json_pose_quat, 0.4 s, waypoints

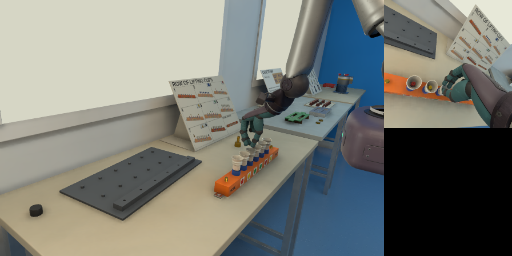R 421 -102 117, 0 0 -100, 94 -33 0, 5, tips 15 37 124, 24 57 125, 6 57 125, -10 40 66, -21 39 59. Base. Camera 129 728 418, 51 -81 -29, -84 -55 6
{"arm": {"position": [0.421, -0.102, 0.117], "rotation": [0.001, -0.815, -0.580, -0.001], "gripper": 0.005, "thumb": [0.015, 0.037, 0.124], "index": [0.024, 0.057, 0.125], "middle": [0.006, 0.057, 0.125], "ring": [-0.010, 0.040, 0.066], "little": [-0.021, 0.039, 0.059]}, "base": [0.000, 0.000, 0.000]}

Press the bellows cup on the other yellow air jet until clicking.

{"arm": {"position": [0.422, -0.076, 0.110], "rotation": [0.002, -0.804, -0.595, 0.000], "ring": [-0.010, 0.040, 0.067]}}
